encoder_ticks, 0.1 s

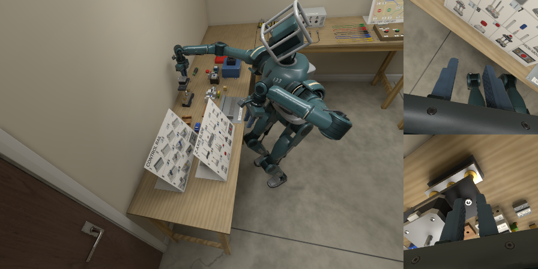R joints 89 62 -73 57 -98 103 45, 503 -539 1021, 1 3 -100, -78 -63 -3, 17. L joints 137 59 -102 121 -68 90 51, 381 217 1160, 30 -6 -95, -19 -98 0, 35. Torso joints 382. Base. Camera 717 807 1912, -11 -64 -76, -92 35 -16
3065,2756,1219,2699,938,3220,2565,17,3612,2714,883,3426,1269,3077,2631,35,382,0,0,2048

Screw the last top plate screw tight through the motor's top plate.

3065,2758,1218,2700,942,3217,2269,17,3612,2714,883,3426,1269,3077,2631,35,382,0,0,2048
